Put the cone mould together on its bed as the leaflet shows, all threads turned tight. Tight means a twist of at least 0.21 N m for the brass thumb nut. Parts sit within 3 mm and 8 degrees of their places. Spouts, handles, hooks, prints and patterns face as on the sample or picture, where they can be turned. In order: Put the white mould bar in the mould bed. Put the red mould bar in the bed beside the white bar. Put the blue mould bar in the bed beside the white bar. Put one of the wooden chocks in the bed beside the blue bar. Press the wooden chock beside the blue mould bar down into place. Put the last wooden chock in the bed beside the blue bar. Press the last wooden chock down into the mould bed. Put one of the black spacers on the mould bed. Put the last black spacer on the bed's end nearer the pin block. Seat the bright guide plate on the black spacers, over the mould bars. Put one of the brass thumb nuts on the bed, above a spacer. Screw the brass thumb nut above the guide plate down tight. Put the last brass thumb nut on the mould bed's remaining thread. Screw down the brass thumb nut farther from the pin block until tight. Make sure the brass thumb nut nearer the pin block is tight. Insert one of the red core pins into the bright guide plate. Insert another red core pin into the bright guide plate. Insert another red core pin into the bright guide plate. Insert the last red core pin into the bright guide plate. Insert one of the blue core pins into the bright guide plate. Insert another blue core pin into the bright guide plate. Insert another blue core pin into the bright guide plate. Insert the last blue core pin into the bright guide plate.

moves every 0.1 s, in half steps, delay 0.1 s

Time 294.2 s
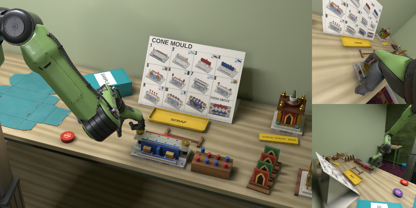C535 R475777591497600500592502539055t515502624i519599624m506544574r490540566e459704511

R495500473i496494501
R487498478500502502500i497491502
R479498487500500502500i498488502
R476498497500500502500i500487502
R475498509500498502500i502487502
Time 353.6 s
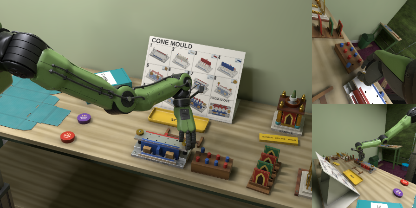C535 R527777578499600504517504402033t521526623i524574626m506574625r490540565e467714554

R502500500t501505500m500499500
R505500495500500500500t507516501
R503498496t507515501
hold
hold
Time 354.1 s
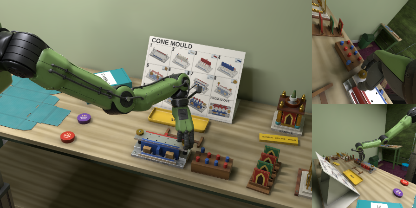C535 R526778578499600503518503402042t514517624i524574626m506573625r490540566e467714554

hold
R500500500t501501500
R498500502
R498500502
hold
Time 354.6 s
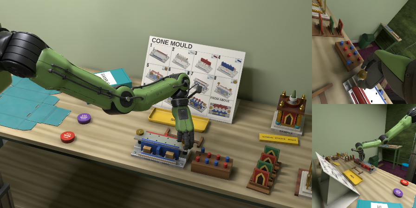C535 R526778578499600503518503402039t515520625i524574626m506573625r490540566e467714554

R500496500t500504500i500495500m500496500
R500478500498502500500t500505500i500494500m500495500
R500462502498500500500t500505500i500494500
R503462512500488504500t500505500i500494500m500495500
R506474519503474508500t500505500m500496500
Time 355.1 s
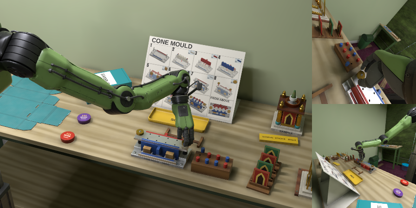C535 R526773579499600502517502402029t515524625i524568626m506569625r490540566e468714554

R507480527505466507500t500504499i499497499m500498499r500500499
R506482530505464507500t500502500i499499500m500499500r499500500
R506484530505464505500r500500501
R504486530505464505500r500500501
R504486532504464503500
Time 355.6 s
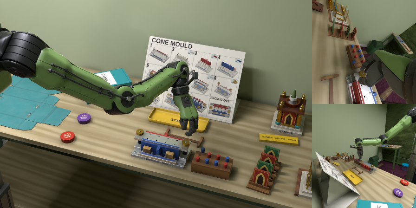C535 R527768586492600505545508411020t515529624i523564626m506565625r490540566e468714553

R504488532504464503500
R502488532502464504500
R502488534504464501500
R502488534504464501500
R502490532502464502500
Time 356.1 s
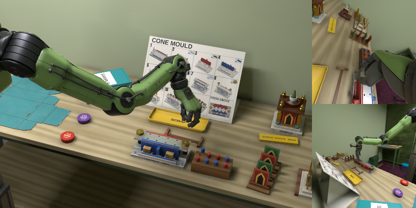C535 R528764594487599504572513432020t515529625i523564626m506565625r490540566e468714553

R502488534502464500500
R502488534502464500500
R500490534500464500500
R501490536500464498500
R501490536500464498500
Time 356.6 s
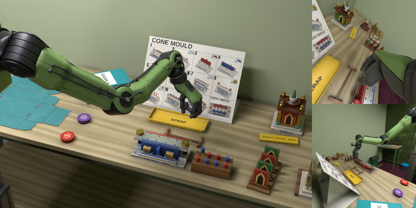C535 R529761603485599500591514460020t515529625i523564626m506565625r490540566e467715554

R499490536500464498500
R499490536500464496500
R499488536500464496500
R499488538498464496500
R499488538497464494500
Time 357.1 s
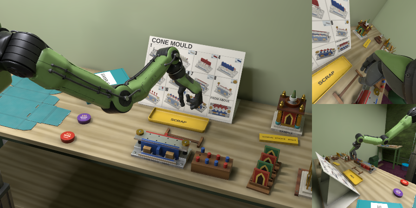C535 R529758612488599495599511493020t515529625i523564626m506565625r490540566e466715556

R497490537497464494500
R497490539497464492500
R497490539497466492500
R497490537497466492500
R495490537495466493500
